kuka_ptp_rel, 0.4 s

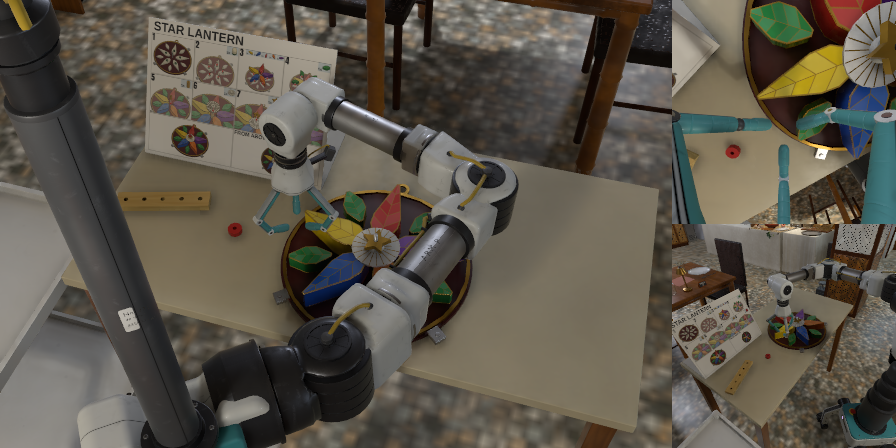R joints 87 61 -83 96 -93 90 51, 530 -297 59, -1 1 -100, -96 29 1, 37, tips 0 -25 168, 21 12 168, -22 12 168. Torso joints 293. Base. Camera -441 -74 1304, 60 -19 -78, -34 -94 -4

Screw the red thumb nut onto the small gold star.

PTP_REL {A1 -0.75, A2 -14.37, A3 -2.24, A4 -12.51, A5 -2.13, A6 -2.22, A7 -32.05}
GRIP(37.4)
